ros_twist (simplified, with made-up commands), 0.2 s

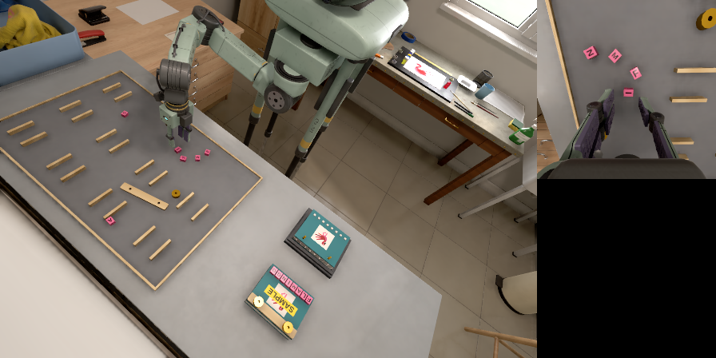R 576 -162 849, -1 0 -100, 100 -2 -1, 40. Base. Camera 990 278 1554, -58 -14 -80, -56 79 26

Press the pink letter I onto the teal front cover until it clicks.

twist: {linear: {x: -0.002, y: -0.005, z: -0.035}, angular: {x: 0.01, y: -0.01, z: 0.01}}
gripper: {position: 0.040}
cmd_vel: {linear: {x: 0.000, y: 0.000}, angular: {z: 0.00}}
